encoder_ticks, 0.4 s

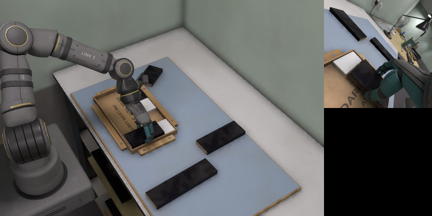R joints -80 50 -72 120 14 52 93, 398 8 51, -1 0 -100, 0 -100 0, 54, tips 13 6 105, 18 72 105, 4 73 105. Torso joints 504. Base. Camera 4 -764 1007, 37 61 -70, 85 -52 -1
1132,2611,1226,3414,2203,2637,3101,54,13,6,105,18,72,105,4,73,105,504,0,0,2048

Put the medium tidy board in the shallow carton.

1133,2612,1227,3412,2204,2637,3102,57,13,4,105,18,75,105,4,75,105,504,0,0,2048
